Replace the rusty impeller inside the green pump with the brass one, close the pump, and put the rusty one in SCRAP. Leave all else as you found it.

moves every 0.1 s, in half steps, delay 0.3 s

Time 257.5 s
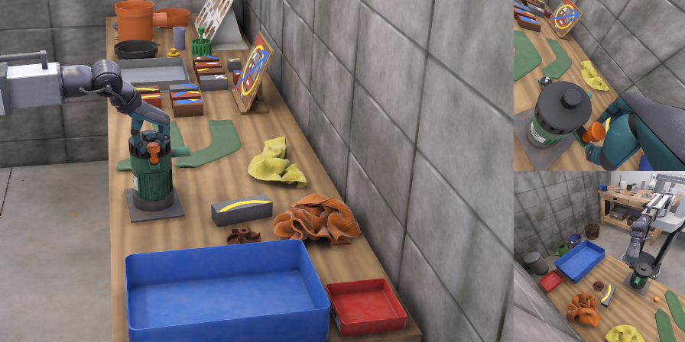C527 R436693659500600499579501561019t515521622i515574623m506536585r492531578l482532570e393644633

hold
hold
Rt500501500i500499500
Rt500505500i500495500
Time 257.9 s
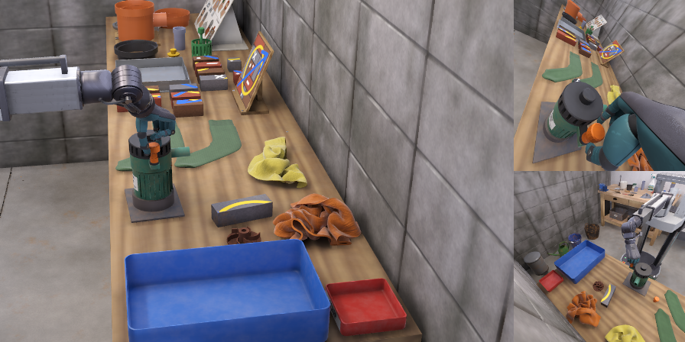C527 R436693660501600500542500591019t515521622i515574623m506536587r492531578l482532570e403644627

R501498498499502502500t500508501i500492500
Rt500510500i501490499
R501500498t500501500i500496500
R501500498500504500500t502514494i503483496m500499497r500500497l501500498
R501500498500520500500t503527487i505469490m500498496r500499496l502499496
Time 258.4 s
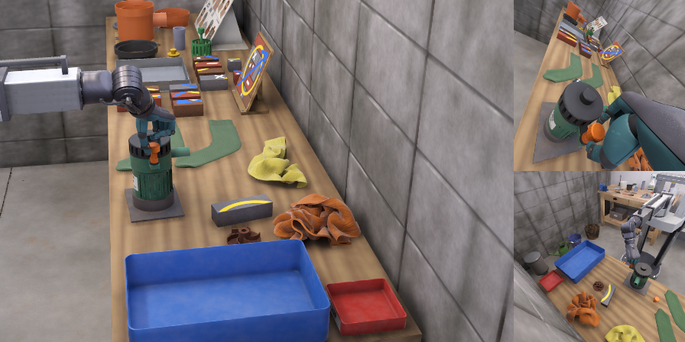C527 R436693659500600500542500591013t515525622i515570623m506536587r492531578l482532571e404644627

R500500497500542500500t505534483i507462485m500498496r500499496
R500500497500566500500i506464485m500498496r500499496l502499496
R501500496500584500500t506534483i507463484m500498496r500499496l501499496
R501500496500592500500i507463485m500499496r500499496l501499496
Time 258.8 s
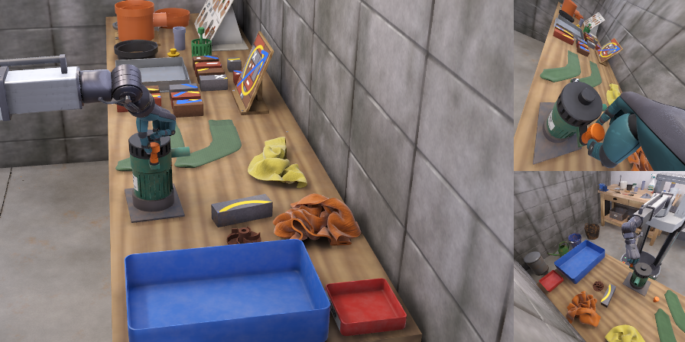C527 R437693660500600499548501588008t515528621i516567623m506535585r492531576l482532568e402644628

R500500497498594499500t505534483m500499496r500499496l501499496
R500500497497594500500m500499496r500499496l501500497
R500500497497596500500i507462484m500499496r500499496l501500497
R501500496497596500500m500499496r500499496
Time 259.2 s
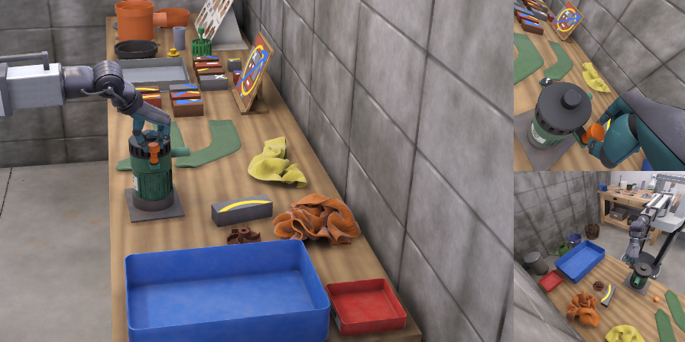C527 R436693660499600500588501548006t515529621i515567623m506533580r492530572l483530563e391644635

R501500496497594500500m500499496r500499496l500501498
R501500496497594500500
R501500496497588500500m500500497r500500497l500501499
R500498497497564500500
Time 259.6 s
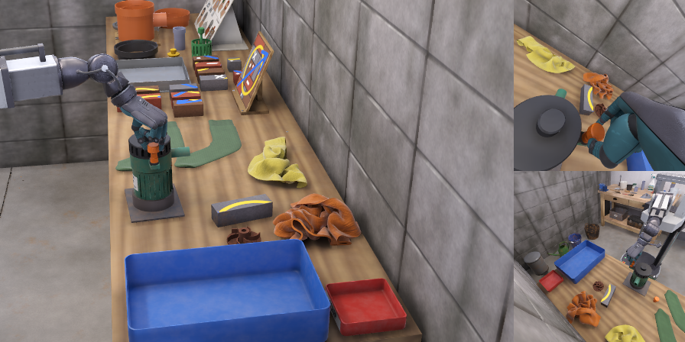C527 R436693660500600501598501481006t515529621i516567623m507532575r492528568l484530559e386644650

R500498497499536502500
R501500496500520500500m500500498r500501498
R501498496500516500500
R500498497502518501500
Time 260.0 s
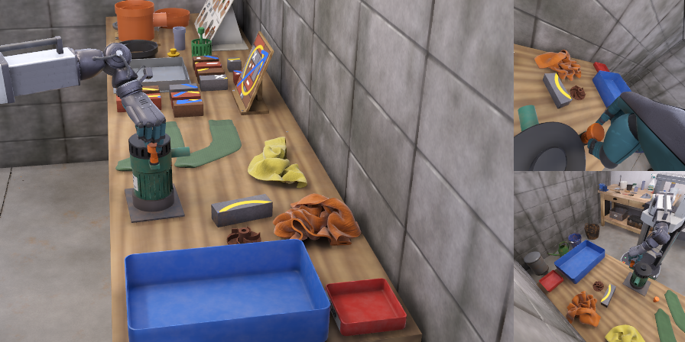C527 R436693660500600500570500429006t515529621i516567623m507532572r492528565l483531557e392644664

R500498497502520501500
R500498497499532502500
R500498497499542502500
R500498497500536500500
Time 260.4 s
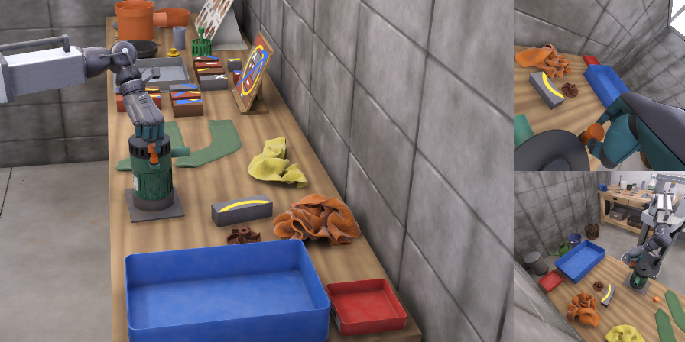C527 R436693660501600500559500419006t515528621i516566623m507532570r492529565l483531557e395644667

R500498497502526501500
R500498497502520501500
R500498497500518500500
R500498497500518500500
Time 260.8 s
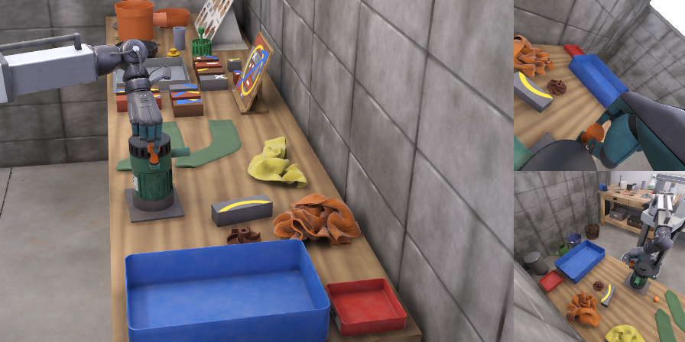C527 R437693660501600500536499407006t515528621i516566623m507532570r492529565l483531557e401644671

R500498497502520501500
R500498497502532501500t508535483i506463485r499500498
R500498497502542501500
R500498497500536503500
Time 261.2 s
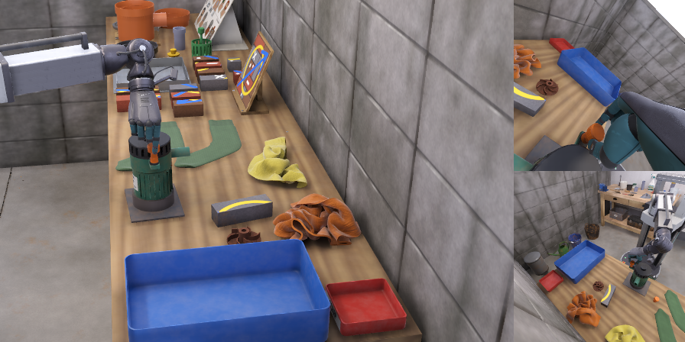C527 R437693660501600500522499403006t514528621i516566623m507532570r492529565l483531557e405644673

R500498497500526503500
R500498497500520500500
R498498496500518500500
R497498497502518501500
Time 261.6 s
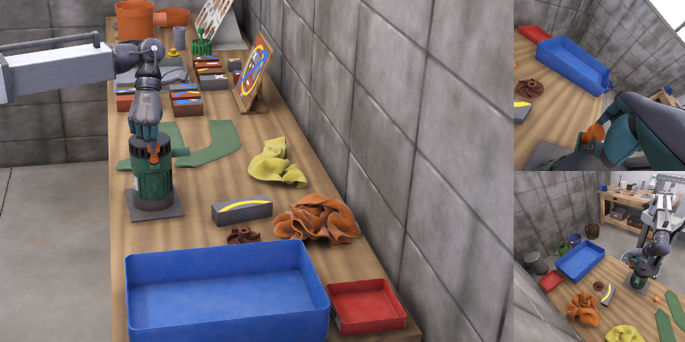C527 R437693660500600500498500400006t513528621i516566623m507532570r492529564l483531557e412644675

R498498499502518501500t511535483i506464485
hold
hold
Rt513535482
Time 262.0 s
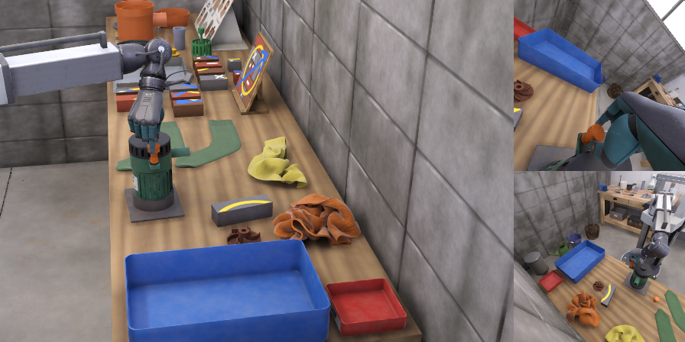C527 R437693659500600500484500401006t512528621i516565623m507532570r492529564l483531557e416644675

hold
R500498497500500500500
hold
hold
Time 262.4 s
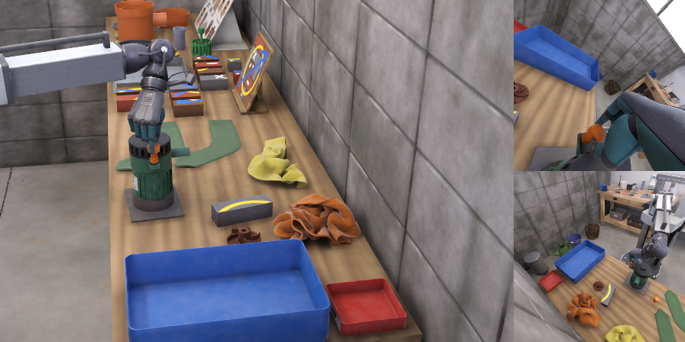C527 R437693659500600500479500402006t512528621i517565623m507532570r492529564l483531557e417644675

Rt513536482
R500500497500500500500
hold
hold
hold
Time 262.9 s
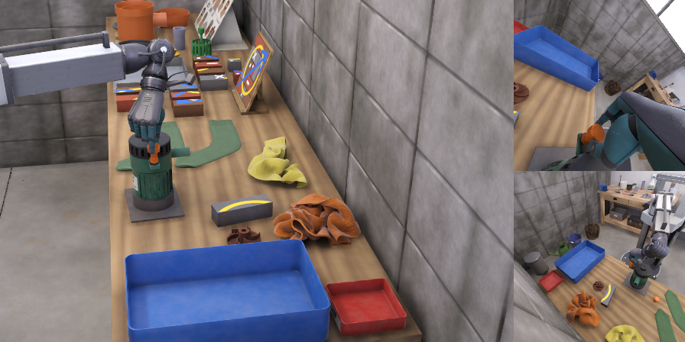C527 R437693659501600500480500402006t512528621i517565623m507532570r492529564l483531557e417644675

Rt513534484i505466486
R500498497502502501500t507518494i501483495r500500499
R498498499502504501500t499500500i500501500r500500501
Rt500499500r499500500
Rr500500499
Rt501500500i500501500r500500499
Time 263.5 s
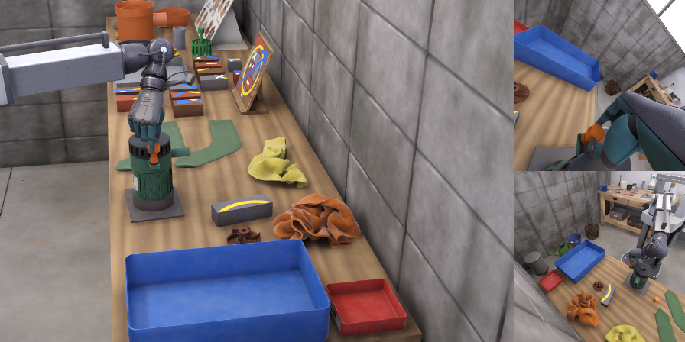C527 R437693659500600500480500402007t512527621i516565623m507532570r492528564l483531557e416644675

Rt501499500
Rt501495499i500505500m500500502r500500501l500500501
Rt501492500i499511500m500501507r500501505l500500506
Rt502494500i499509500m500500509r500501506l500500505
Ri499504500m500503512l500501509
Rt501500500r499501503l500501505
